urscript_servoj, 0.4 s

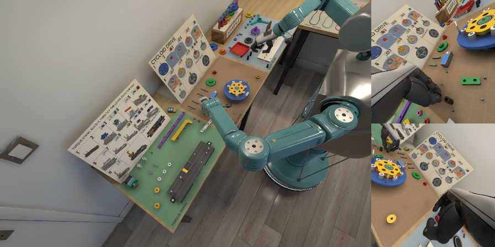R joints 103 50 -83 128 62 -78 64, 492 -142 125, 0 0 -100, 96 29 0, 10, tips 17 29 106, 17 65 108, 6 44 74. L joints 106 58 -107 95 87 -39 5, 594 279 24, 0 0 -100, -84 54 0, 2, tips 14 -35 125, 24 -50 126, 7 -55 126. Torso joints 209. Base. Camera 283 739 916, 36 -33 -87, -83 -55 -13
servoj([1.7947, 0.8685, -1.4493, 2.2364, 1.0795, -1.3616, 1.1088]) # right
rq_move(228) # right
set_thumb([0.017, 0.029, 0.106]) # right
set_index([0.017, 0.065, 0.108]) # right
set_middle([0.006, 0.044, 0.074]) # right
servoj([1.8457, 1.0203, -1.8707, 1.6552, 1.5219, -0.6727, 0.0940]) # left
rq_move(249) # left
set_thumb([0.014, -0.035, 0.125]) # left
set_index([0.024, -0.050, 0.126]) # left
set_middle([0.007, -0.055, 0.126]) # left
set_torso([0.209])
set_base([0.000, 0.000, 0.0000])

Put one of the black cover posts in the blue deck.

rq_move(227) # right
set_index([0.018, 0.065, 0.108]) # right
servoj([1.8764, 1.0306, -1.8502, 1.6689, 1.5413, -0.7181, 0.0903]) # left
rq_move(255) # left
set_thumb([0.016, -0.043, 0.123]) # left
set_index([0.023, -0.051, 0.125]) # left
set_middle([0.006, -0.052, 0.124]) # left
set_base([0.000, 0.000, -0.0001])
